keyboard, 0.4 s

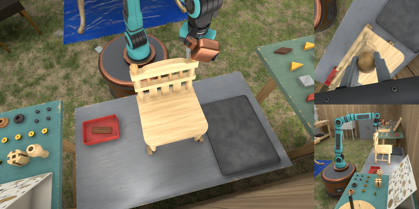R 108 541 488, 0 100 0, 88 0 -47, 29. Base. Camera 970, -5 88 46, 100 6 0

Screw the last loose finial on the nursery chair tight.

> w1 e48 x29
